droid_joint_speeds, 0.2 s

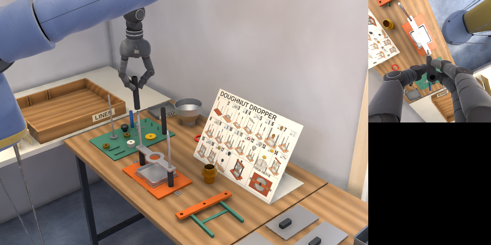R joints 111 32 -112 122 -70 12 34, 617 -93 366, -5 3 -100, -81 58 6, 7, tips 0 -16 175, 15 13 177, -15 15 177. Torso joints 882. Base. Camera -269 -1366 1036, 58 66 -48, 74 -67 -3

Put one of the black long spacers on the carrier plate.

[-0.08, 0.00, -0.04, 0.00, 0.03, -0.10, -0.01, 1.00, 0.000, 0.000, 0.000, 0.000, 0.000, 0.000, 0.000, 0.000, 0.000, 0.000, 0.000, 0.000, 0.00]
